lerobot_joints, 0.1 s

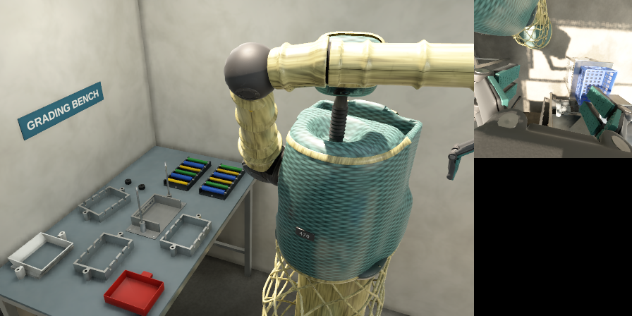R joints 142 -12 108 89 140 93 -69, 224 379 662, 0 0 -100, 0 100 0, 112. Torso joints 699. Base. Camera 1016 357 1084, -70 -51 -50, -59 81 -1
{"j1.pos": 141.8, "j2.pos": -12.2, "j3.pos": 107.7, "j4.pos": 88.9, "j5.pos": 140.0, "j6.pos": 92.6, "j7.pos": -69.4, "grip.pos": 100, "t1.pos": 698.6, "forward.pos": 0.0, "left.pos": 0.0, "turn_left.pos": 0.0}

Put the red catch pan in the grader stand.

{"j1.pos": 141.6, "j2.pos": -12.1, "j3.pos": 107.6, "j4.pos": 88.8, "j5.pos": 140.1, "j6.pos": 92.6, "j7.pos": -69.5, "grip.pos": 100, "t1.pos": 698.6, "forward.pos": 49.9, "left.pos": 0.0, "turn_left.pos": 0.0}
